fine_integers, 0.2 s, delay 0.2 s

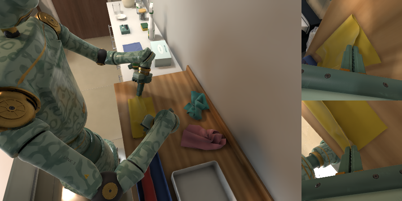R 427 -138 61, -31 42 -85, 72 -49 -50, 2. L 428 95 61, -31 -41 -86, 72 49 -49, 2. Base. Camera 371 -551 767, 12 63 -77, 98 -20 -1
42688,-13828,6093,-23243,-11668,1251,194,42778,9487,6097,-13261,-26277,7966,217,0,0,0

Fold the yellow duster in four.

45948,-13792,3907,-23708,-10188,2737,292,46043,9596,3941,-11209,-25941,7956,118,26,-18,0
